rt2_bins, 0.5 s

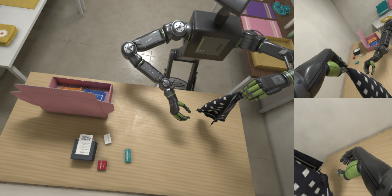R 502 -111 207, 27 90 -34, 96 -28 2, 24, tips 15 27 125, 21 66 125, 4 66 125, -12 67 122, -27 69 109. L 490 39 506, 14 -39 -91, -32 85 -42, 0, tips 14 -41 125, 21 -51 126, 4 -50 126, -13 -47 122, -27 -49 110. Base. Camera 841 -415 1082, -43 6 -90, -7 99 10

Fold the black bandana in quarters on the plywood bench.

0 128 128 128 128 128 128 190 128 128 128 128 128 128 128 128 128 128 128 128 128 128 128 120 125 128 122 128 77 255 128 128 128 128 128 128 128 128 128 128 128 128 128 128 128 128 128 128
